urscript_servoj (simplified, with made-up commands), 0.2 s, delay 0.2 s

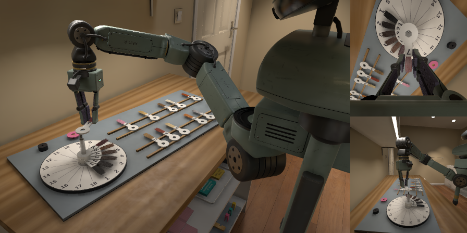R joints 41 116 -77 91 -61 100 -58, 710 93 146, -3 4 -100, 92 40 -1, 18. Torso joints 574. Base. Camera 120 564 518, 46 -76 -45, -85 -53 3
servoj([0.7228, 2.0179, -1.3445, 1.5837, -1.0630, 1.7474, -1.0147])
rq_move(217)
set_torso([0.574])
set_base([0.000, 0.000, 0.0000])

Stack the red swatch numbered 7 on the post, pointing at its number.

servoj([0.7204, 2.0213, -1.3463, 1.5925, -1.0504, 1.7312, -0.9479])
rq_move(218)
